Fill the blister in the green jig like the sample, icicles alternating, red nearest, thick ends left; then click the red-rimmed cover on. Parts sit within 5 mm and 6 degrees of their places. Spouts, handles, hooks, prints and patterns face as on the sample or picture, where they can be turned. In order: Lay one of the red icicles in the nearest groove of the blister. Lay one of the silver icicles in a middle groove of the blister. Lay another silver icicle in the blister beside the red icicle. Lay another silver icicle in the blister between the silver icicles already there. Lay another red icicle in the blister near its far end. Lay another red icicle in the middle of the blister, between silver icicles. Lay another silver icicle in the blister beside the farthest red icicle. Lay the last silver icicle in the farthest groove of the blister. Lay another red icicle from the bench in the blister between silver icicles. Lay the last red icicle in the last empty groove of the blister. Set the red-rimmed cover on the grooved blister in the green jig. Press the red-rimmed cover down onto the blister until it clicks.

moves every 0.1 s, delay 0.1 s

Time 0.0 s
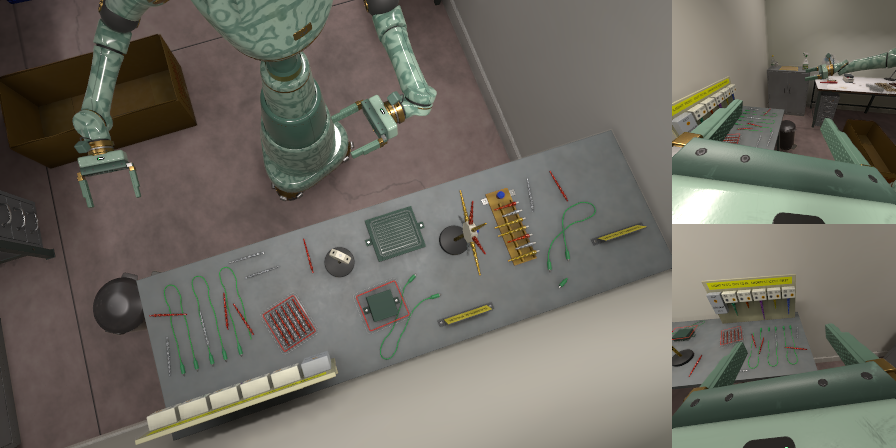C579 R353773314523526406406482472110e367731428 L506748352410509457459520589110e533737444

hold
L500500500499500499500
L500499500497501495500
L500499501493503489500
L501499501488506482500e511494498
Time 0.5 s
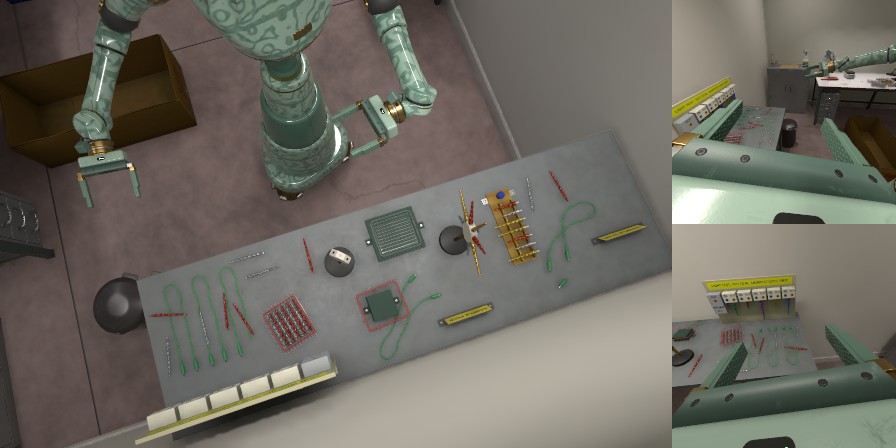C579 R353773314523526406406482472110e367731428 L506748352410514458463528589110e534736444

L502499501482509475500e517491497
L503499502477513468500e520488497
L506500503473517462500e523486497
L509501504470522457500e526483497
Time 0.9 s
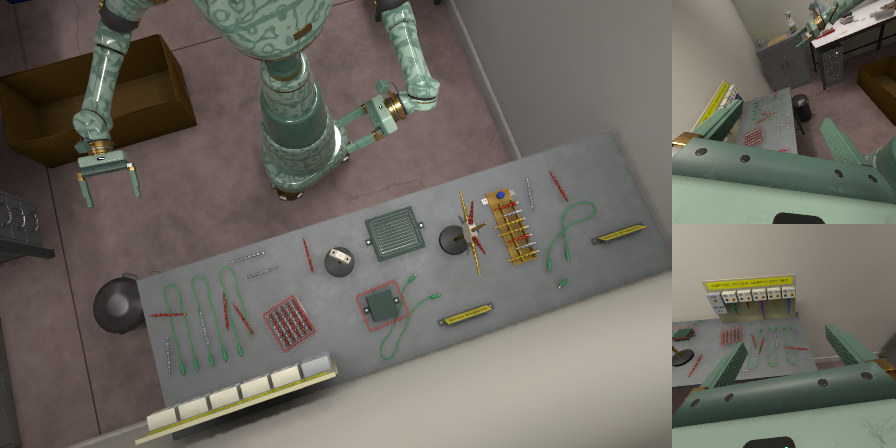C579 R353773314523526406406482472110e367731428 L507748352414536464491560580110e539733443

L513502505468527453500e528480497
L518503506467532450500e529477498
L522503508468538448500e530475500
L526503510470543447500e531472502
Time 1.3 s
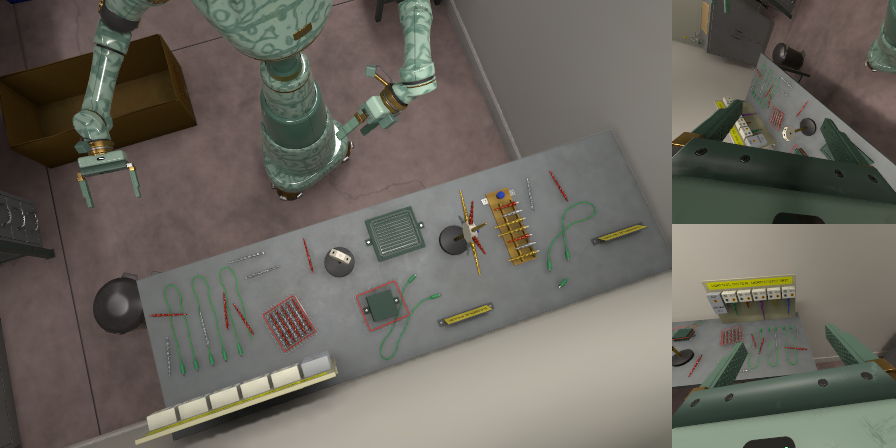C579 R353773314523526406406482472110e367731428 L513749354438572469564569533110e551725442

L530502512473548446500e531470504
L534500514477552445500e531468506
L535499516483553446500e529467508
L535497518488554447500e528466511
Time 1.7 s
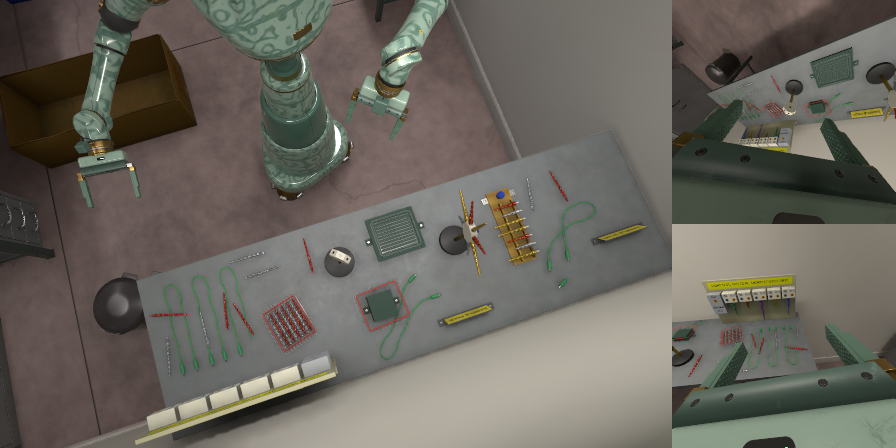C579 R353773314523526406406482472110e367731428 L528750360488592463584490447110e567710444

L534495521493554448500e526466513
L532494523498552451500e523467515
L528494525502548454500e520468516
L525494526505545458500e517471517
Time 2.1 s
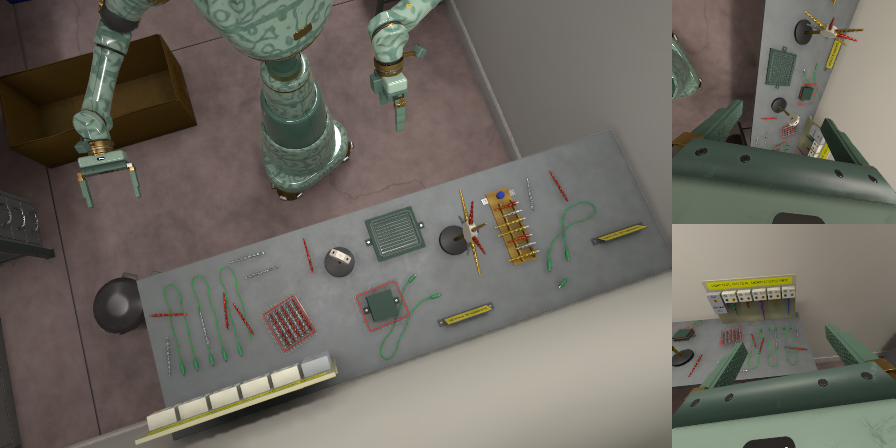C579 R353772314523526406406482472110e367731428 L542748369521585452502451413110e577696451

L521494526507540462500e515475518
L518493525508536466500e513476518
L514494524508532470500e510477516
L510495522507526475500e508480514
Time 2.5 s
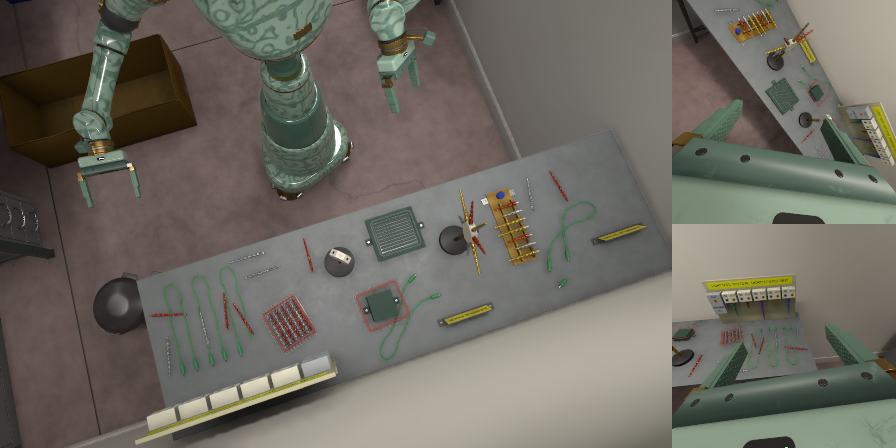C579 R353773314523526406406482472110e367731428 L549745378533577445442471424110e582688457

L507496519507521479500
L505496515506516484500
L504497510504511489500
L502499506502507494500
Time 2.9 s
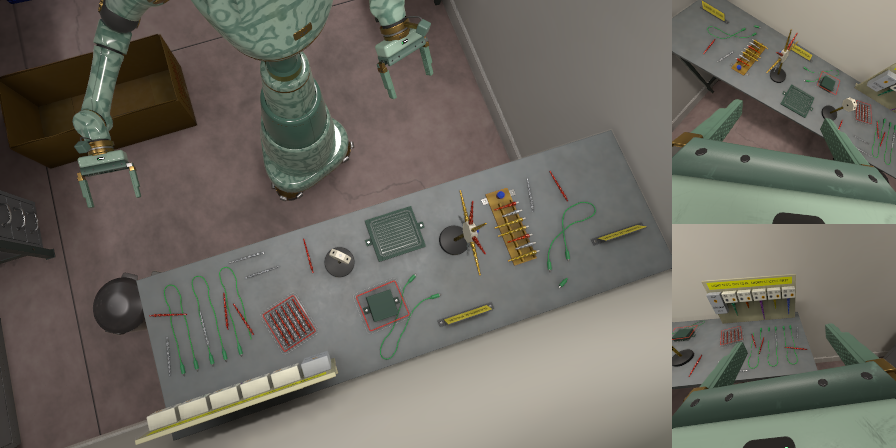C579 R353773314523526406406482472110e367731428 L552744386537571440417498445110e585681463

hold
L500499501
hold
hold
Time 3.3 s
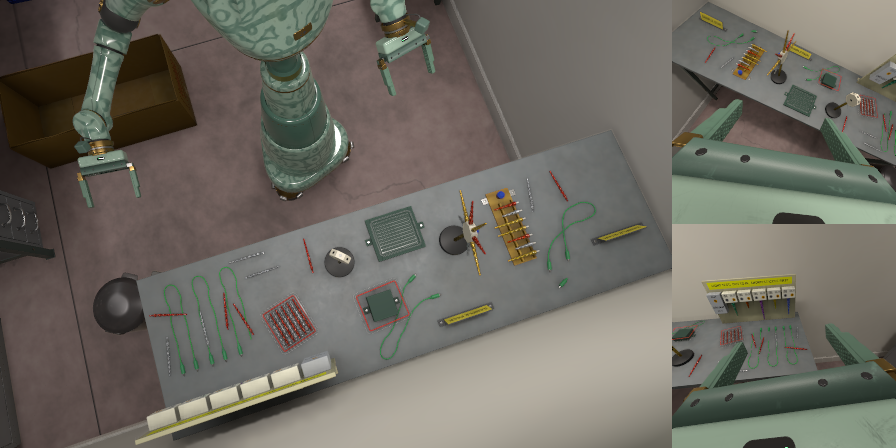C579 R353773314523526406406482472110e367731428 L553743387537571440415500447110e585681464

L500500500
R503499499
R509500496499499498500
R520501490498498496500
R531501484498497494500e505507489
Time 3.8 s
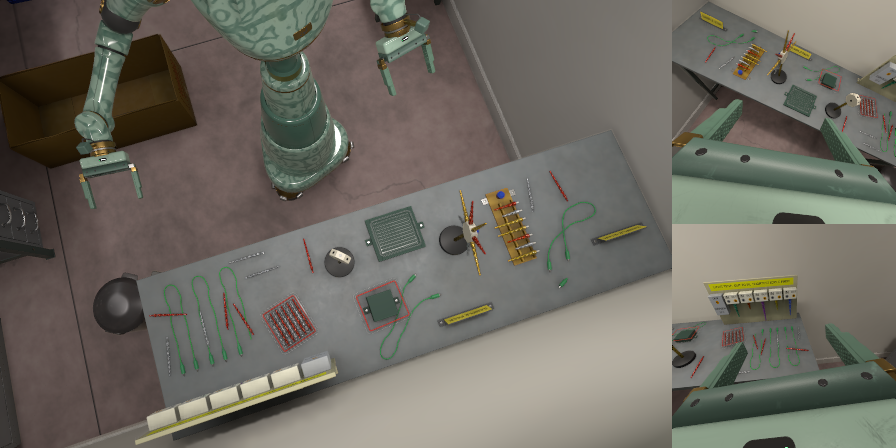C579 R357773313525524406406484471110e368733427 L553743387537571440415500447110e585681464

R543499479497496492500e506508486
R555497475496494490500e509511482
R566494472495493488500e512514478
R576489470495492487500e514515474
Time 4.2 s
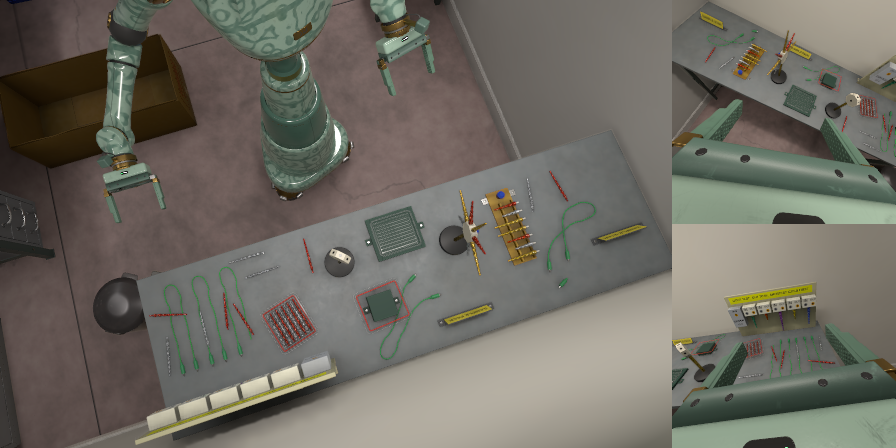C579 R375772304533516407406494465110e370736422 L553744387537571440415500447110e585681464

R586484469495490485500e517515470
R596477470495488484500e519514466
R603469474496487484500e521512463
R609461479496486484500e523510460
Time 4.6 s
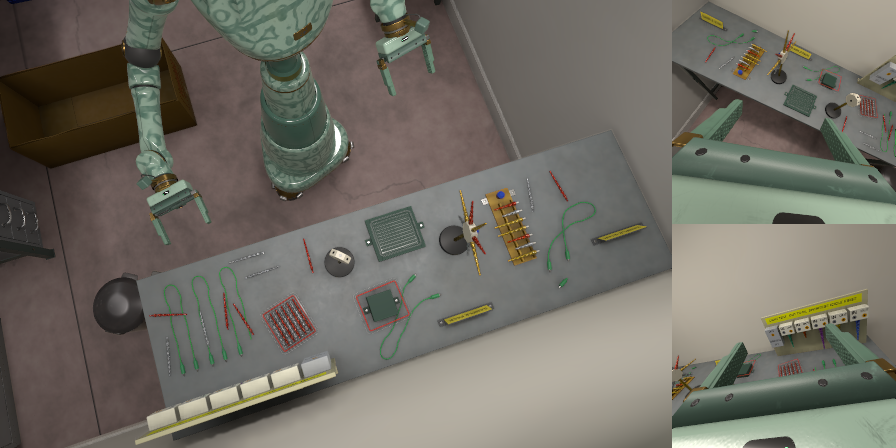C579 R412765291548500413413510452110e377742410 L553744386537571440415500447110e585681464

R612454487496484484500e525507457
R613448495497482485500e526503455
R614441505497480486500e527499453
R611438516498479488500e528494451
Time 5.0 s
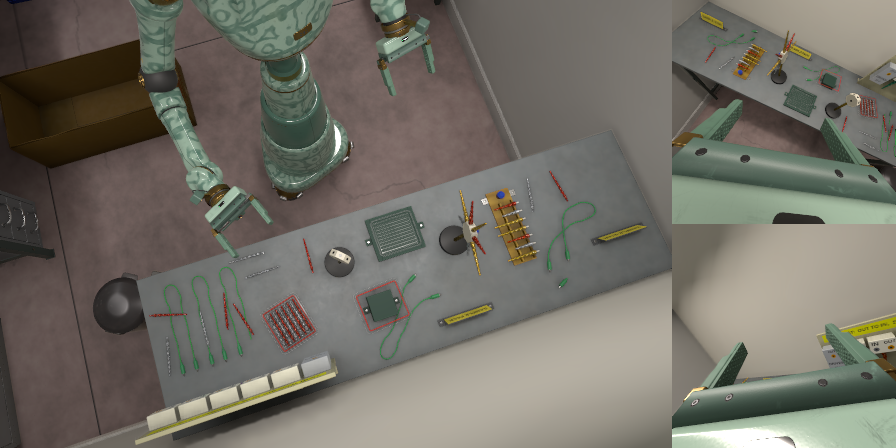C579 R458746285565483426430525433110e388745392 L553743386537571440415500447110e585681464

R606438527498478491500e527489451
R601439537498477495500e527484450
R592445547498476498500e525479452
R582453554497477501500e523474453
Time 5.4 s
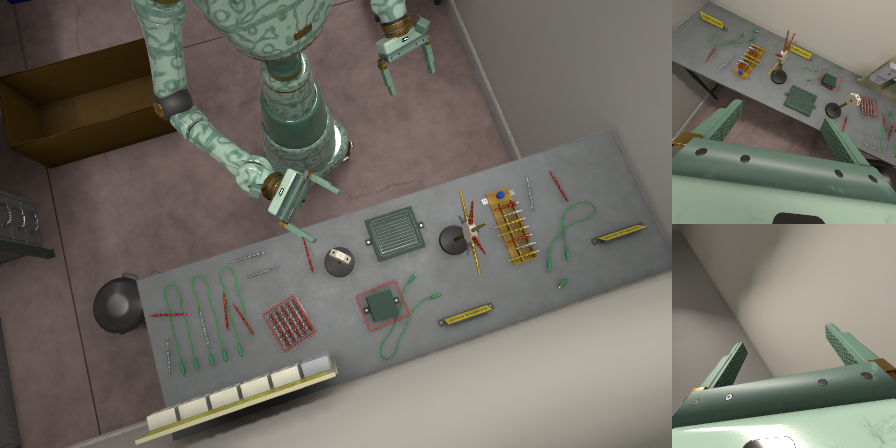C579 R507718299584473453461529413110e403740367 L553744386537571440415500447110e585681464

R571462559496477505500e521470455
R560473562496478509500
R548484561496480512500
R537496557495482515500e512459462
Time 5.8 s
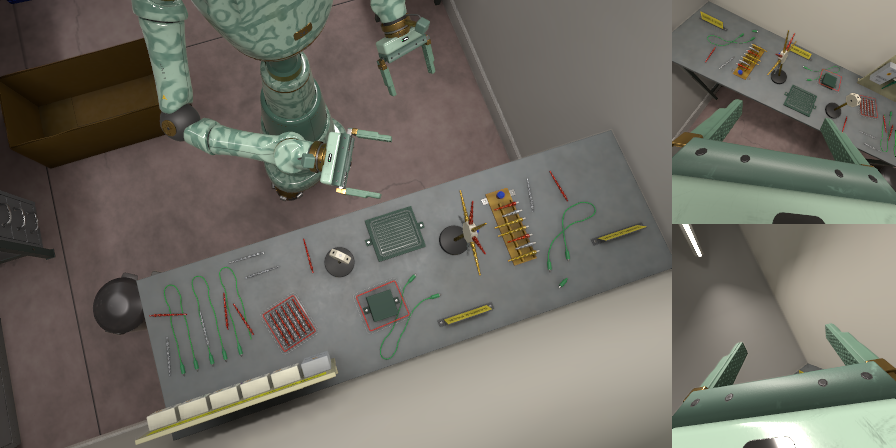C579 R534707323596481482486522404110e412727351 L553744386537571440415500447110e585681464

R525508550494484518500e509456465
R515517544494485520500e507455469
R505525534494488521500
R497530525493491522500
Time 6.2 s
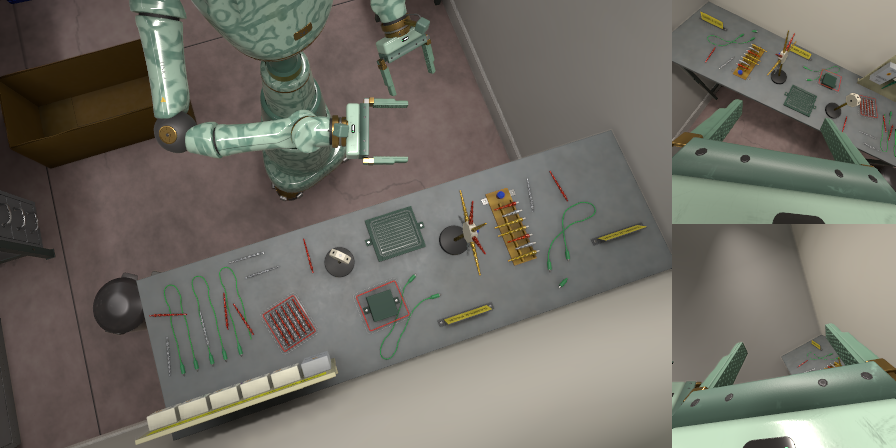C579 R541713340600506502501513401110e415711338 L553744386537571440415500447110e585681464

R489533515493494522500
R482534507494496522500
R477534500494497521500
R474531495495498520500
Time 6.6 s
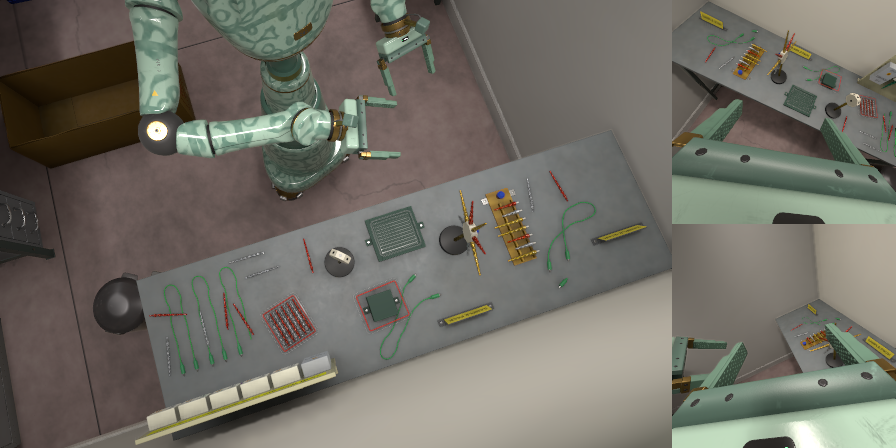C579 R535727344593536506504506400110e414694332 L553744386537571440415500447110e585681464

R473528491496500518500
R472525490496501517500
R472523489497502516500
R473519489497502514500
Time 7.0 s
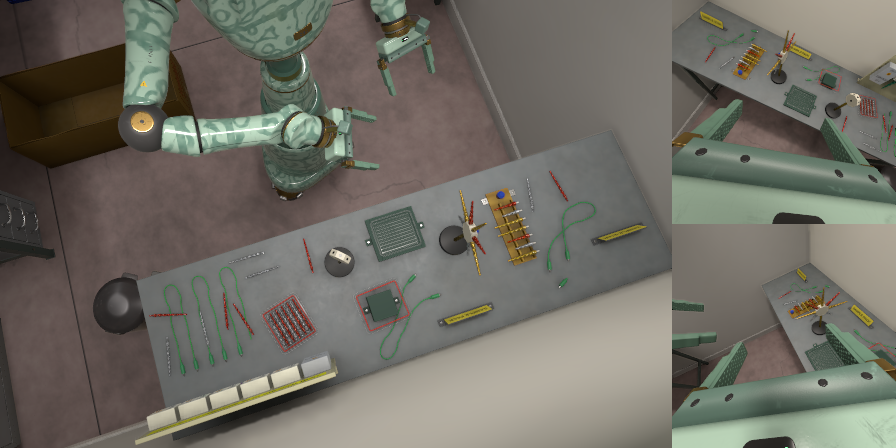C579 R523737340581558503502502400110e411683330 L553744386537571440415500447110e585681464

R476515490498502511500e495483499
R479511491499502509500e496483499
R483508492499502507500
R487507495499501506500
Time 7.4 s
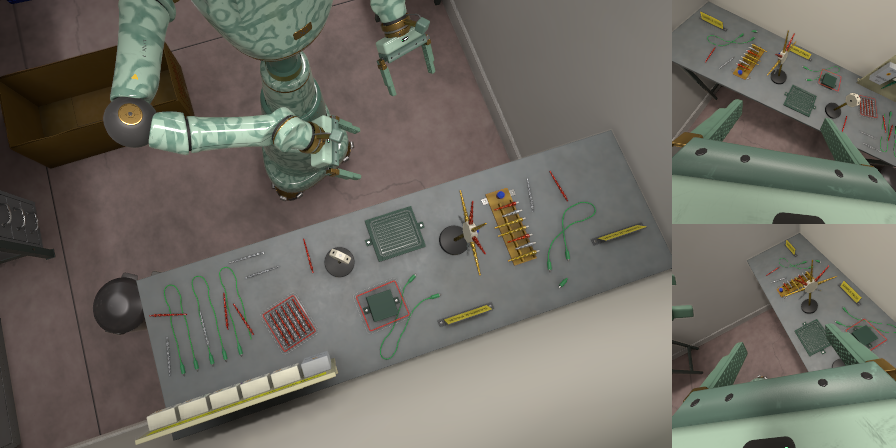C579 R514743336573568499499500400110e408677330 L553744386537571440415500447110e585681464

R493503497
hold
hold
hold
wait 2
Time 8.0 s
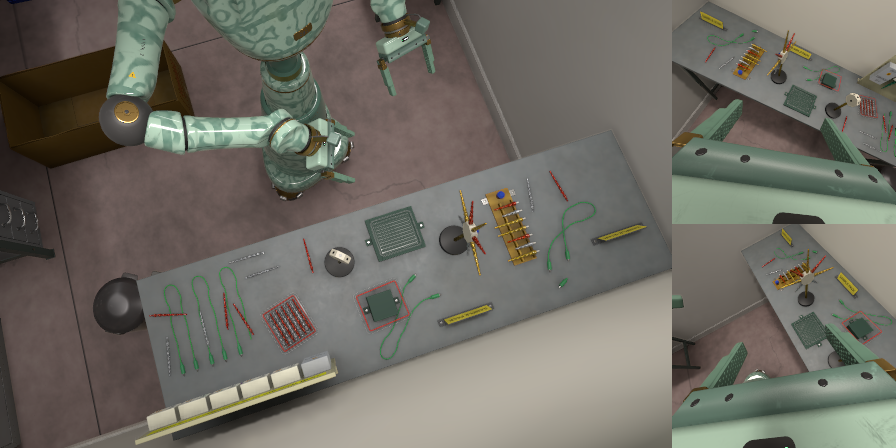C579 R513744335571570499499500400110e408676330 L553744386537571440415500447110e585681464

R500499501
hold
R500499501
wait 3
R499502501 L500503500
R499506501e501504500 L500506501e499509500
R500510500e501509500 L500510501e500514501
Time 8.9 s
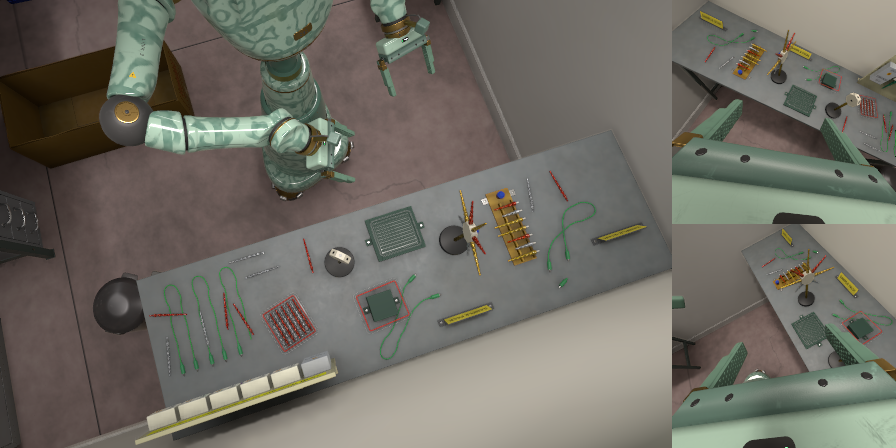C579 R512745336571570499499500400110e408677330 L553745386537571440415500447110e585683464

R500514500e501513500 L500514501e500519502
R500516500e501516500 L500516500e500522501
R500520500e501520500 L500520500e500525501
R500524500e501524500 L499523500e500529501
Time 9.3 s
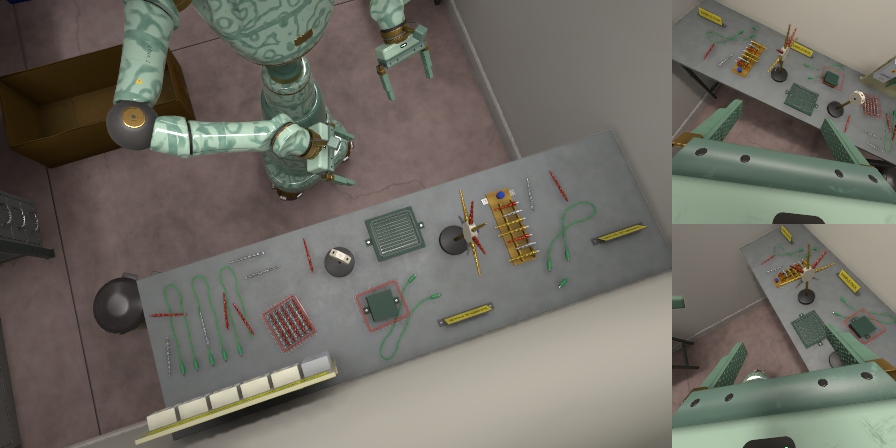C579 R513752336571570499499500400110e408684329 L553752387537571440415500447110e585692464

R500525500e501525500 L500525500e500530501
R499529501e501527499 L500529501e500532501
R499528501e501526499 L500528501e500530501
R500524500e501524499 L500524500e500528500
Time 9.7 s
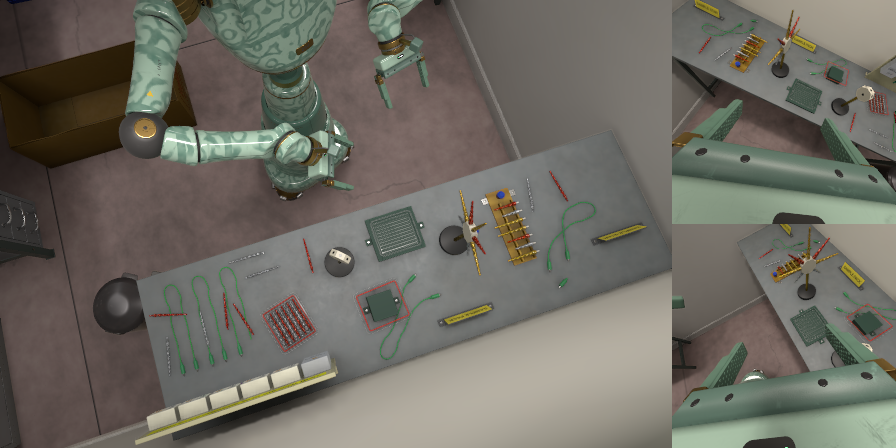C579 R512764336571570499499500400110e409695329 L553764386537571440415500447110e585704465

R500523500e500524499 L499524500e500528500
R500523500e500524499 L499523500e500527500
R499521500e500522499 L500520501e501524500
R500522500e500523499 L500522501e501526500
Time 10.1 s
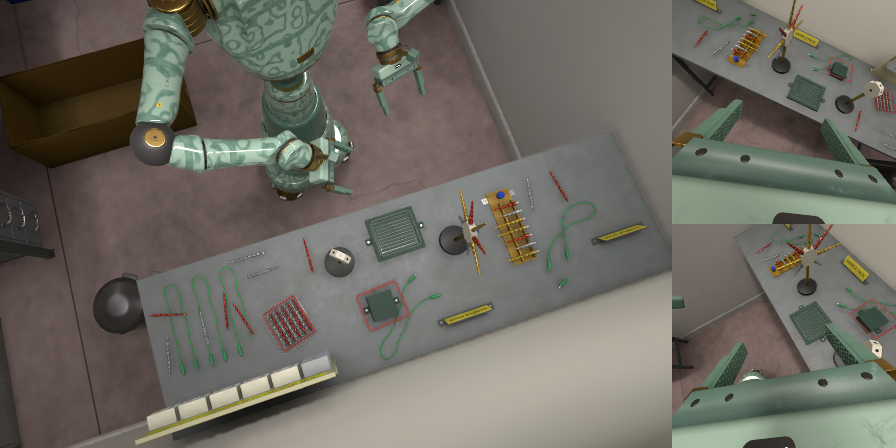C579 R513773335571570499499500400110e409705329 L553773386537571440415500447110e585716465

R500524501e501524499 L500524500e501528500
R500522501e500523499 L500522500e501527499
R500521500500500501500e500523498 L500522500e501526499
R499523500e500524498 L500523501e501527499
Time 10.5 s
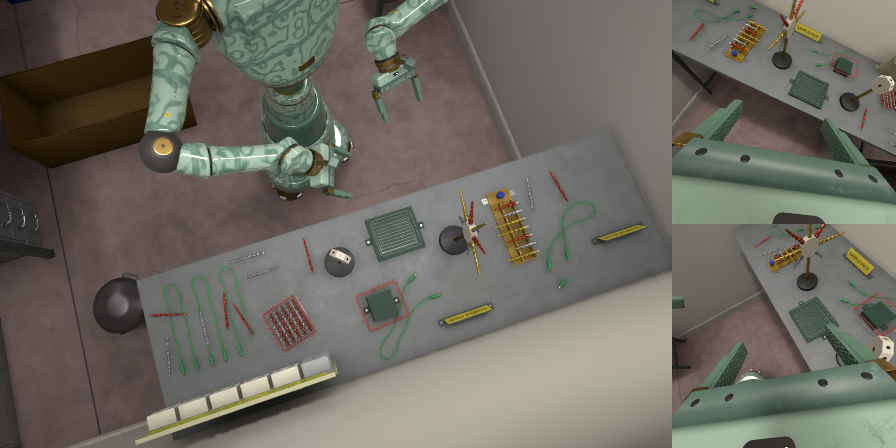C579 R513782336571570499499500400110e409712328 L553782386537571440415500447110e586724465

R499525501e500525498 L500525501e501528500
R500524500e500525498 L500524500e501528499
R500524500e500525498 L500524500e501528499
R500522500e500524498 L500522500e501527499
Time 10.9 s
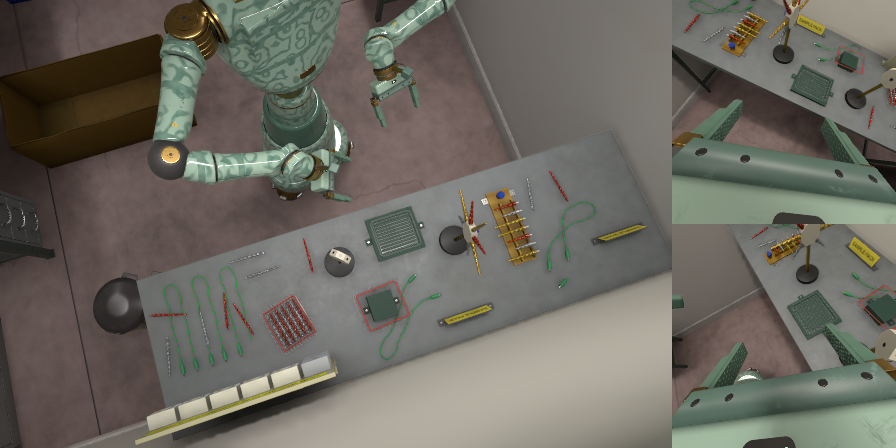C579 R512794335570571499499500400110e409725327 L553794386537571440415500447110e586738465

R500522501e500524498 L500522500e501526499
R500521501e500523498 L499521501501500500500e501525499
R500519500e500520498 L499519501e502523499
R500518500e500519498 L500518500e502522499
